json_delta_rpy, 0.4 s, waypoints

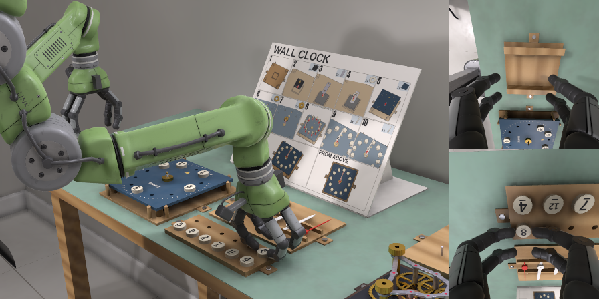R 413 -310 8, 19 1 -98, -1 100 0, 23, tips 19 -20 131, 18 20 130, -18 20 130, -18 -20 130. L 426 305 94, 0 0 -100, 100 0 0, 80, tips 18 48 147, 18 -48 147, -18 -48 146, -18 48 146. Base. Camera -297 -1075 588, 59 73 -35, 76 -64 -6

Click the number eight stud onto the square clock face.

{"right": {"grip": 0.03, "thumb": {"thumb_x": 0.0, "thumb_y": 2.9, "thumb_z": -1.3}, "index": {"index_x": 0.0, "index_y": -7.9, "index_z": -1.8}, "middle": {"middle_x": 0.0, "middle_y": -7.5, "middle_z": -2.1}, "ring": {"ring_x": 0.0, "ring_y": 7.5, "ring_z": -2.1}}, "left": {"position": {"x": -0.1, "y": 0.1, "z": -0.1}, "rotation": {"roll": -0.1, "pitch": 0.0, "yaw": 0.0}, "grip": 0.64, "thumb": {"thumb_x": 0.0, "thumb_y": 0.2, "thumb_z": 0.0}, "index": {"index_x": 0.0, "index_y": -0.3, "index_z": 0.0}, "middle": {"middle_x": 0.0, "middle_y": 0.3, "middle_z": 0.0}, "ring": {"ring_x": 0.0, "ring_y": 0.1, "ring_z": -0.1}}, "base": {"forward": 0.1, "left": -0.1, "turn_left": 0.0}}
